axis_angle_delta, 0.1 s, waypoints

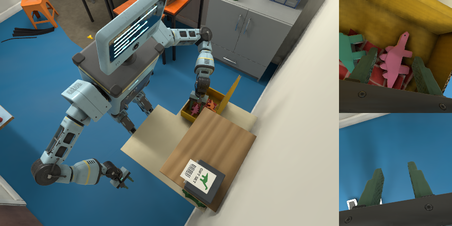R 306 -417 682, 43 1 -90, -1 -100 -2, 40. L 380 208 795, 8 -39 -92, -98 -21 1, 57. Base. Camera 639 -373 1936, -30 35 -89, 80 59 -3

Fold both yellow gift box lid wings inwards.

right position: 0.1 -0.1 0.0; rotation: -0.96 0.27 0.04 0.5
left position: 0.0 0.2 2.0; rotation: -0.53 0.06 0.85 0.4
base: 0.0 0.0 0.0
